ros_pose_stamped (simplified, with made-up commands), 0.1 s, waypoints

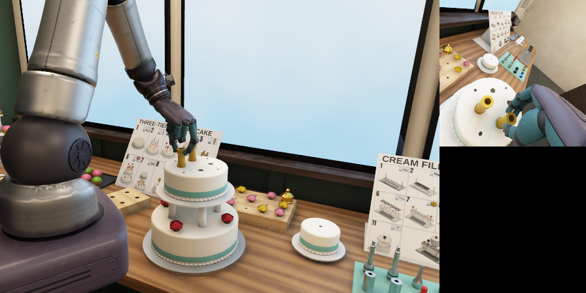R 409 214 1096, 0 0 -100, 50 -87 0, 17, tips 15 30 124, 24 61 125, 6 63 125, -10 43 56, -22 42 51. Base. Camera -14 -501 1343, 59 76 -28, 80 -60 4
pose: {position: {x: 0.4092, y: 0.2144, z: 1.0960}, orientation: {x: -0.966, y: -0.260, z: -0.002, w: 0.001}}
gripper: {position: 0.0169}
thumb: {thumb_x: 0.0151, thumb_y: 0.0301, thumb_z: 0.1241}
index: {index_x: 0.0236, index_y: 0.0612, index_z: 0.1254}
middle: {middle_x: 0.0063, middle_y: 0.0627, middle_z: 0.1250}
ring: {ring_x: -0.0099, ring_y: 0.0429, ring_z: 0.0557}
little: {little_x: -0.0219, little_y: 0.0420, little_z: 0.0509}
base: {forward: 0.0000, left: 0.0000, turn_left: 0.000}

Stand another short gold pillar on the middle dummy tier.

pose: {position: {x: 0.4096, y: 0.2144, z: 1.0965}, orientation: {x: -0.966, y: -0.260, z: -0.001, w: 0.001}}
gripper: {position: 0.0323}
thumb: {thumb_x: 0.0148, thumb_y: 0.0224, thumb_z: 0.1243}
index: {index_x: 0.0237, index_y: 0.0701, index_z: 0.1255}
middle: {middle_x: 0.0063, middle_y: 0.0705, middle_z: 0.1252}
ring: {ring_x: -0.0099, ring_y: 0.0409, ring_z: 0.0582}
little: {little_x: -0.0219, little_y: 0.0415, little_z: 0.0529}
base: {forward: -0.0001, left: -0.0002, turn_left: 0.000}
